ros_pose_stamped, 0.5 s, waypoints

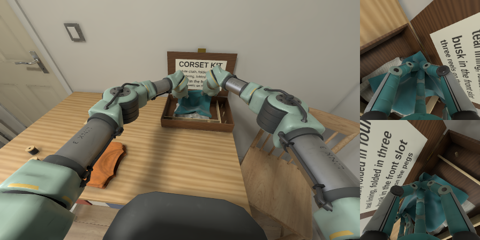R 818 -78 134, 70 2 -72, -72 -2 -70, 2, tips 0 -6 147, 8 7 147, -8 6 147. L 819 83 106, 70 2 -72, 72 2 70, 2, tips 0 7 147, 4 -7 145, -12 -4 146. Base. Camera 112 10 553, 73 8 -68, 11 -99 0
right_pose: {position: {x: 0.8182, y: -0.0785, z: 0.1336}, orientation: {x: -0.663, y: 0.647, z: -0.264, w: 0.269}}
right_gripper: {position: 0.0018}
right_thumb: {thumb_x: 0.0000, thumb_y: -0.0059, thumb_z: 0.1467}
right_index: {index_x: 0.0078, index_y: 0.0067, index_z: 0.1466}
right_middle: {middle_x: -0.0084, middle_y: 0.0064, middle_z: 0.1468}
left_pose: {position: {x: 0.8191, y: 0.0832, z: 0.1058}, orientation: {x: 0.647, y: 0.663, z: 0.269, w: 0.264}}
left_gripper: {position: 0.0023}
left_thumb: {thumb_x: 0.0000, thumb_y: 0.0068, thumb_z: 0.1473}
left_index: {index_x: 0.0042, index_y: -0.0068, index_z: 0.1450}
left_middle: {middle_x: -0.0118, middle_y: -0.0043, middle_z: 0.1462}
base: {forward: 0.0000, left: 0.0000, turn_left: 0.000}

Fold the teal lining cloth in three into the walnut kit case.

right_pose: {position: {x: 0.7603, y: -0.0802, z: 0.0688}, orientation: {x: -0.692, y: 0.675, z: -0.180, w: 0.186}}
right_gripper: {position: 0.0101}
right_thumb: {thumb_x: 0.0000, thumb_y: 0.0116, thumb_z: 0.1364}
right_index: {index_x: -0.0118, index_y: -0.0071, index_z: 0.1322}
right_middle: {middle_x: 0.0120, middle_y: -0.0069, middle_z: 0.1322}
left_pose: {position: {x: 0.7822, y: 0.0820, z: 0.0573}, orientation: {x: 0.676, y: 0.691, z: 0.186, w: 0.179}}
left_gripper: {position: 0.0073}
left_thumb: {thumb_x: 0.0000, thumb_y: -0.0114, thumb_z: 0.1366}
left_index: {index_x: -0.0110, index_y: 0.0067, index_z: 0.1323}
left_middle: {middle_x: 0.0099, middle_y: 0.0064, middle_z: 0.1323}
